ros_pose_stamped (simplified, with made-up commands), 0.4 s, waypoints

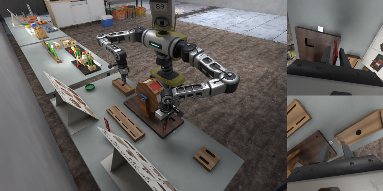R 300 -130 152, 0 0 -100, -34 -94 0, 40. L 353 332 114, -2 -3 -100, 100 -2 -2, 28. Base. Camera 818 706 800, -50 -59 -63, -76 65 -1
right_pose: {position: {x: 0.3001, y: -0.1305, z: 0.1519}, orientation: {x: -0.985, y: 0.173, z: 0.000, w: 0.001}}
right_gripper: {position: 0.0403}
left_pose: {position: {x: 0.3529, y: 0.3325, z: 0.1136}, orientation: {x: 0.713, y: 0.701, z: -0.016, w: 0.002}}
left_gripper: {position: 0.0277}
base: {forward: 0.0000, left: 0.0000, turn_left: 0.000}

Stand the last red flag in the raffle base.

right_pose: {position: {x: 0.3001, y: -0.1305, z: 0.1524}, orientation: {x: -0.985, y: 0.175, z: 0.004, w: 0.002}}
left_pose: {position: {x: 0.3529, y: 0.3324, z: 0.1366}, orientation: {x: 0.713, y: 0.701, z: -0.008, w: 0.001}}
base: {forward: 0.0001, left: 0.0000, turn_left: 0.001}
